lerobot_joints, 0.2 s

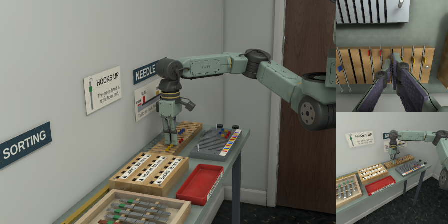R joints 51 104 -84 106 -75 92 -123, 704 30 46, 0 0 -100, 1 100 0, 1. Torso joints 579. Base. Camera 220 1232 523, 37 -89 -28, -93 -37 -3
{"j1.pos": 50.8, "j2.pos": 104.5, "j3.pos": -83.9, "j4.pos": 105.5, "j5.pos": -74.6, "j6.pos": 92.0, "j7.pos": -123.4, "grip.pos": 1, "t1.pos": 578.6, "forward.pos": 0.0, "left.pos": 0.0, "turn_left.pos": 0.0}

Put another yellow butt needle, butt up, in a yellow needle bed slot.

{"j1.pos": 51.1, "j2.pos": 105.3, "j3.pos": -83.1, "j4.pos": 105.4, "j5.pos": -73.7, "j6.pos": 92.5, "j7.pos": -123.6, "grip.pos": 0, "t1.pos": 578.8, "forward.pos": -0.1, "left.pos": 0.1, "turn_left.pos": 0.0}
